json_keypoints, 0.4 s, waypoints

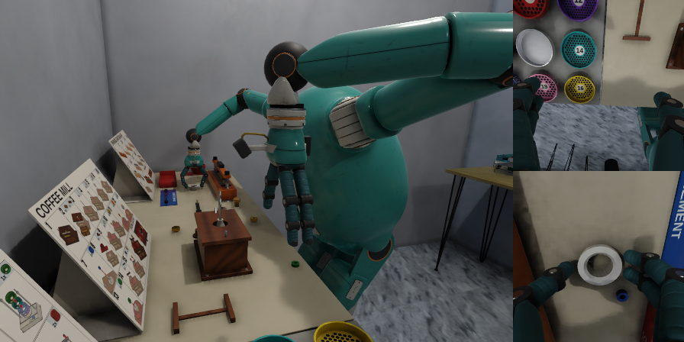R 379 -583 28, 3 -1 -100, 100 2 3, 57, tips 0 -38 145, 12 37 146, -12 37 147. L 312 404 251, 0 0 -100, 0 -100 0, 126, tips 0 75 145, 12 -74 147, -12 -74 147. Base. Camera 486 840 442, -28 -93 -24, -96 28 2
{"right": {"points": [376.1, -582.1, 147.5, 340.6, -583.7, 26.5, 417.8, -582.0, 28.5], "thumb": [0.0, -37.6, 145.4], "index": [11.5, 36.6, 146.5], "middle": [-11.5, 36.7, 146.9]}, "left": {"points": [311.1, 403.6, 371.1, 311.6, 331.1, 250.8, 311.7, 477.2, 251.5], "thumb": [0.0, 75.1, 145.4], "index": [11.5, -74.1, 146.5], "middle": [-11.5, -74.1, 146.5]}, "base": [0.0, 0.0, 0.000]}

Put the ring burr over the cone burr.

{"right": {"points": [375.9, -583.1, 147.5, 353.7, -583.4, 26.9, 404.8, -582.2, 28.3], "thumb": [0.0, -29.3, 145.5], "index": [11.5, 28.9, 146.5], "middle": [-11.5, 28.3, 147.0]}, "left": {"points": [312.4, 403.7, 371.2, 312.4, 330.6, 251.2, 312.4, 476.7, 251.2]}, "base": [0.2, -0.7, 0.000]}
